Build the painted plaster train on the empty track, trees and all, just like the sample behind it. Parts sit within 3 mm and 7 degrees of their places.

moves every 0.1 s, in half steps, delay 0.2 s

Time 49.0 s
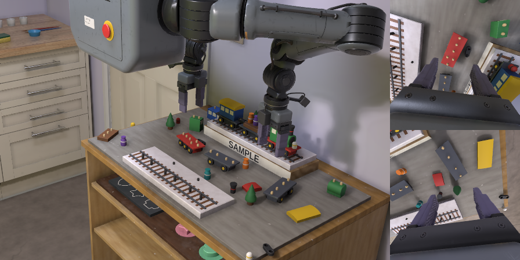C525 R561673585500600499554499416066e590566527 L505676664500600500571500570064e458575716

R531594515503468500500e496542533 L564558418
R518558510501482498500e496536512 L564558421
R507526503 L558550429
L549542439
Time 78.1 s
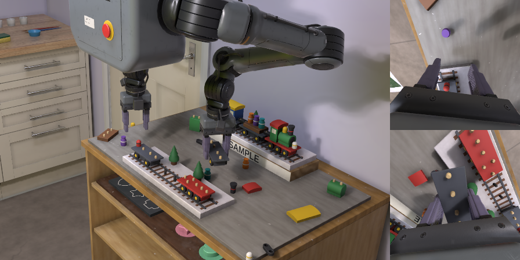C525 R519684599500600501403500474050e582589571 L454692658500600500596500529058e431581720

R412504511500468500500e424496600 L430526561500552500500e353486453
R419522511500468500500e423516576 L432528561500552500500e384484452
R428540509500474500500e431538550 L437530555501548498500e416484460
R451544506500482500500 L454524540501534498500e449490471
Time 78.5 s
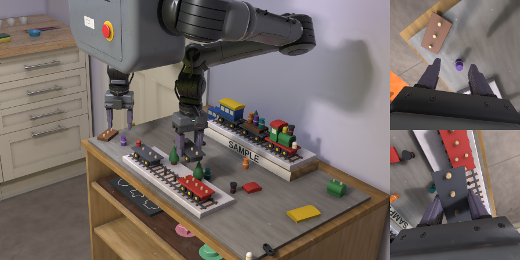C525 R499684602500600500413500450050e567587595 L439698672500600500600500491058e397577714

R473536504500490500500e477540500 L473514524500522500500
R493520502500496500500 L490506512
L500502503
hold
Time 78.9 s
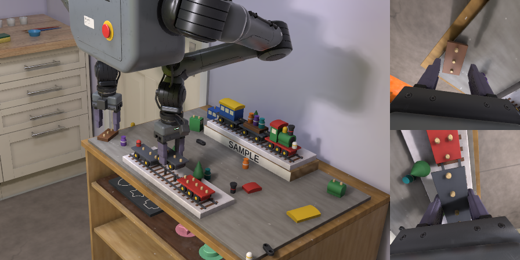C525 R488692604500600500422500438050e556596601 L428703681500600500593500464058e385575708

hold
R500512500 L500522500
R499524502 L500540500
R500528500 L501534498e516524505
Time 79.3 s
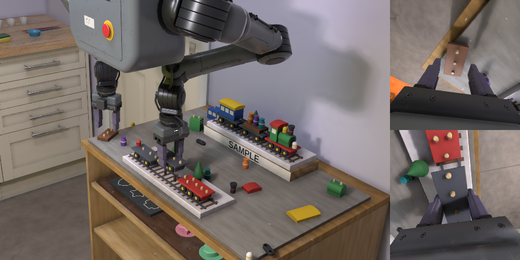C525 R487694604500600500422500438050e556597601 L428703682500600500593500464058e385575708

R500528500 L500518500
R500522500 L497508500
R500512500
R500508500
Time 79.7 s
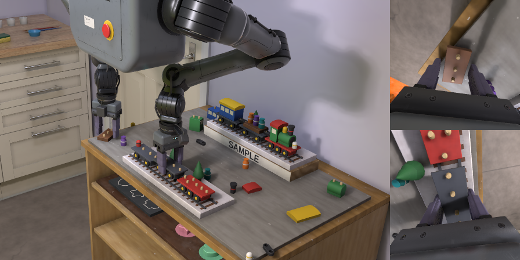C525 R487700604500600500422500438050e555600599 L428710682500600500593500464058e388579709

R500510500
R500510500
R500508500
R500504500
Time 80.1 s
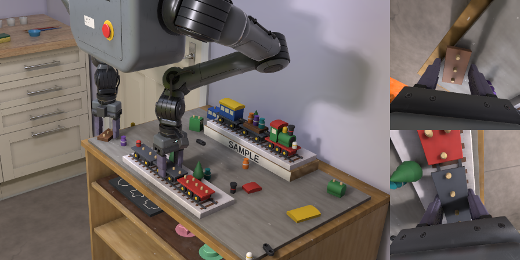C525 R487702604500600500422500438050e555602599 L428710682500600500593500464058e388580709

hold
hold
R500500500
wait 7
R500500500500500500510 L500500500500502500480
R500500500500500500509
hold
hold
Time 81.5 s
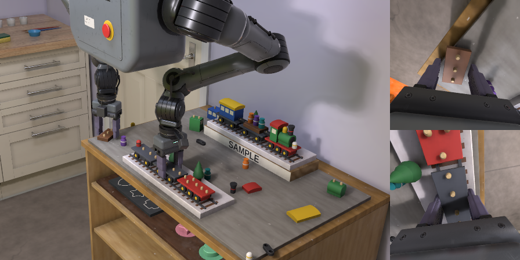C525 R487703604500600500422500438050e555603598 L428710682500600500593500463058e388579709

hold
hold
hold
hold
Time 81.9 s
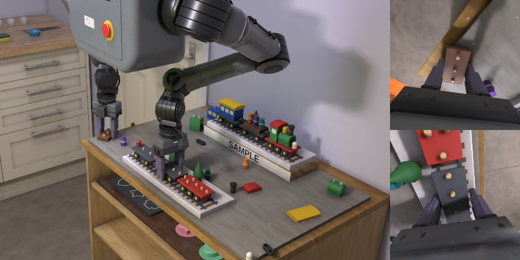C525 R487703604500600500422500438060e555603598 L428710682500600500593500463043e388579709

R500498500 L500498500500500500492
R500488500 L500486500
R500474500 L501474498500498500500
R500456500 L506466492500496500500
R503448497500500500472 L516462480500492500500
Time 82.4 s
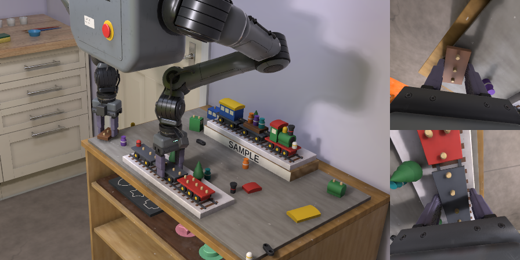C525 R487701604500600500422500438059e555602599 L428708682500600500593500463043e388579709

R510460490 L532456461500484500500
R519474480500502500500 L547454443500478500500
R537478458500504500500 L558456426500472500500
R551480441500506500500e552478462 L564458418500468500500
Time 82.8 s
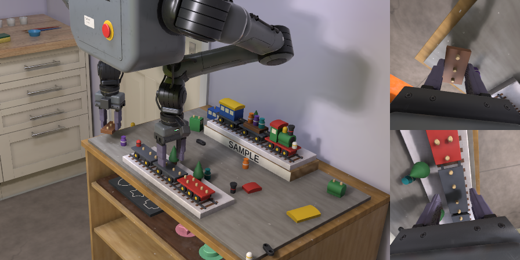C525 R489692602500600500422500438057e557597600 L433699675500600500596500472043e386576708

R558492431500508500500 L563460420500470500500
R560502430500508500500 L558464426499472502500
R562506424500508500500 L558474426499470502500
R567508421500508500500e566486396 L559488424502468501500
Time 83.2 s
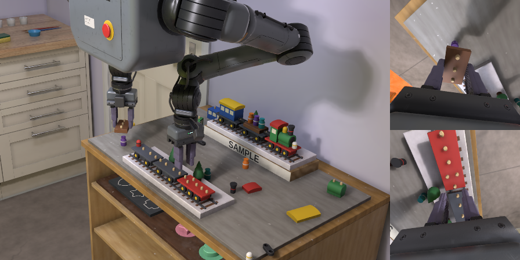C525 R500689589500600500419500442031e568593591 L446689658501600500600499494043e401585713

R570512417498508499500e568480378 L562498421502466501500
R572514414499510502500e563470350 L565500416500466500500e692558450
R569514415499510502500 L562500417499468502500e693526437
R565516424500508500500 L558502426500470503500e674498432
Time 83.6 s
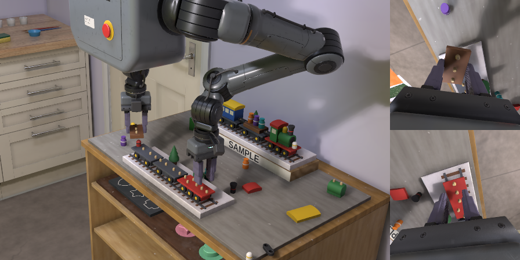C525 R515691571500600500415500447031e582591568 L460687640501600500598499518043e436602712

R557520433501506498500e504474320 L551504434502472501500e650482429
R557524433500506500500e478480305 L550506432500472500500e630472425
R561524426500508500500e456476313 L554508428499472502500e618464418
R565524424502508501500e437472327 L556510427499472502500e603460411
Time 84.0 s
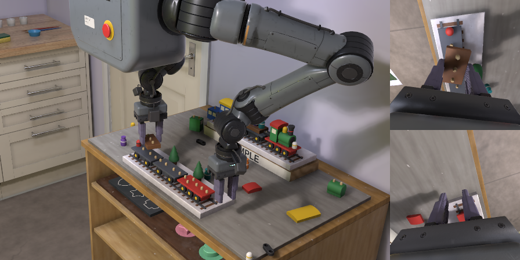C525 R529695554500600500412500453031e589583530 L472687624500600500592500539043e474604697

R570528417502508501500e420474342 L554510430500472500500e576474420
R571530413500508500500e419476372 L545510439498476499500e553482432
R566528419501508498500e436480414 L530514457498484499500e535486451
R556522435501506498500e458482450 L519516480500492500500e517494473
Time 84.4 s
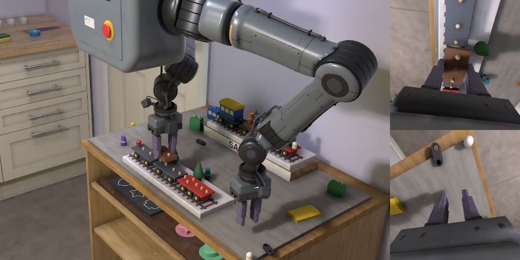C525 R543701537499600500409499459031e575578492 L484690608500600500582500558043e496597678

R538516456500504500500e476490475 L509508492500496500500e503502490
R522510476500504500500
R508506491
hold
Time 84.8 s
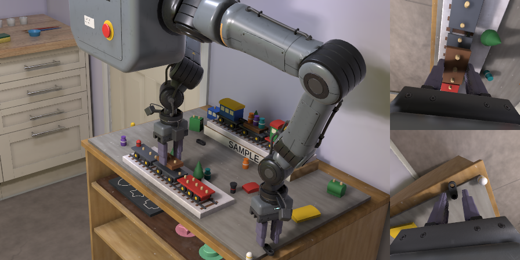C525 R554705524500600500407500463031e565574479 L488692604500600500578500563043e501595671

L500500500
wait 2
R502508501502502491500 L501506498
R502516501504504485500 L501510498
R498514499503504490500 L500512500
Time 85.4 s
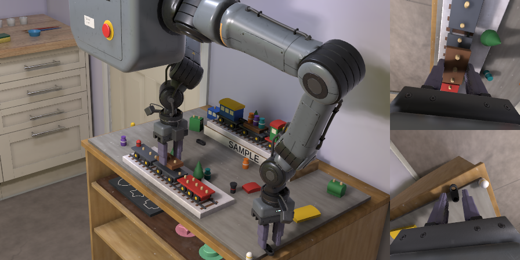C525 R554706523500600500407500464031e564574479 L488692604500600500578500562043e501595671

R500508500 L502512501
R502510501 L502514501
R500512500 L500512500
L500506500
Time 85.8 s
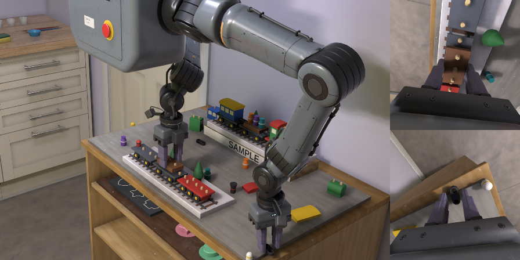C525 R554709523507600502406508466031e565576479 L488695604500600500578500562043e500597671

L500504500
hold
hold
L500500500
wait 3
R502500501500500500482 L500500500500500500510
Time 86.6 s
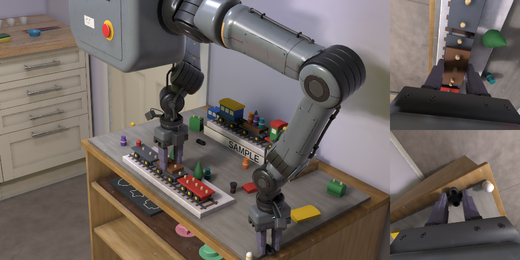C525 R554710523507600502406507466031e566577480 L488696604500600500578500562043e500598671

L500500500500500500509
hold
hold
hold
hold
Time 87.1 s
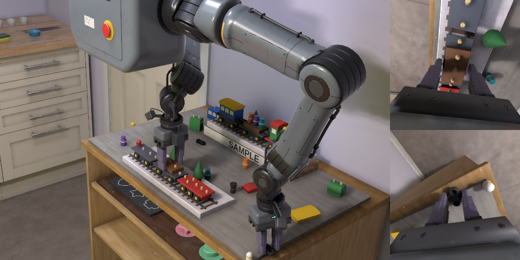C525 R555710523507600502406507466023e566577480 L488696604500600500578500562052e500598671

R500496500 L500496500
R498486499500500500495 L500486500
R497480503 L500474500
R491480511500498500500 L500464500
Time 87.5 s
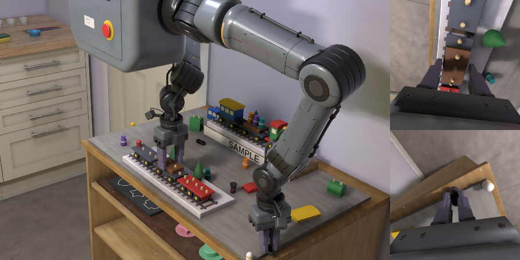C525 R554709523507600502406507466017e565577480 L488695604500600500578500562052e500598671

R480482525500496500500 L502466504500500500478
R462480544500494503500 L504480514
R445476561500492503500 L510488532500498500500
R434470578499490502500 L518490554
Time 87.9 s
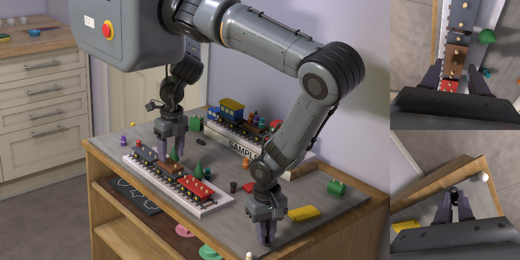C525 R551705527507600502407507464017e564575479 L488688604500600500578500562052e501594671

R427468587497488503500 L525490577500498500500
R425466589497488503500 L533492596500496500500e453456586
R427466587497488503500 L535498603500496500500e446456582
R428468583497488503500 L533508602500496500500e441468573
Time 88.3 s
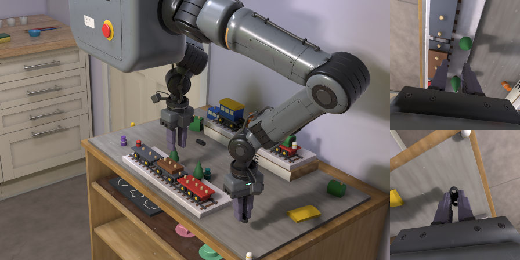C525 R536698545505600502410505457017e571582488 L493686618500600500577500564030e496589683

R430472580497488503500e526588658 L533518599500496500500e441478563
R432480581499490502500 L533532599500496500500e443488551
R430490583499490502500 L535546600500496500500e447502540
R430494583497490503500e477536703 L532552601500496500500e454506527
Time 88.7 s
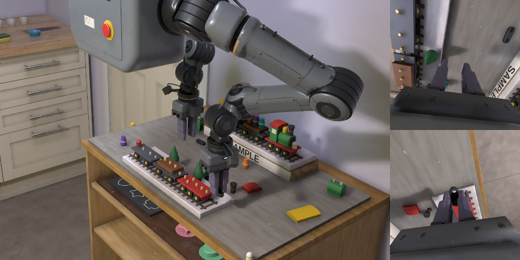C525 R521691564502600502414503448017e580599517 L501689640500600500575500566030e484581699

R431496578496490502500e469496707 L533550596e460514524
R438496573497490500500e461476682 L532546591500498500500e459526518
R443498564497490503500e455468641 L527542581500496500500
R457504547e465470597 L522530559
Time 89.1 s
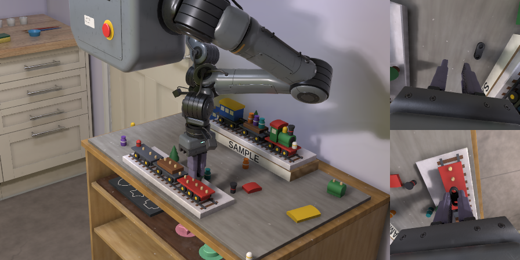C525 R506690582501600501419502441017e576608560 L509700663500600500573500568030e474582707

R472510531499496502500e475480559 L514518537
R486510514e487490528 L507510516
Re498494509
hold
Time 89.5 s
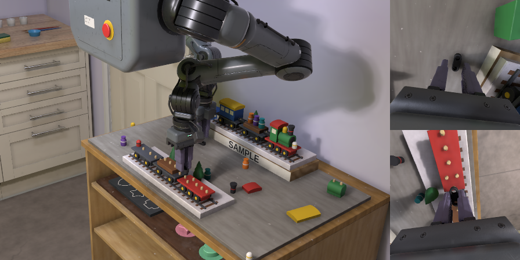C525 R497691591500600500422500438017e568602584 L512706674499600500572501569030e470586708

hold
R501504498 L500508500
R504508498 L502516501
R502512501 L500516500500502500500
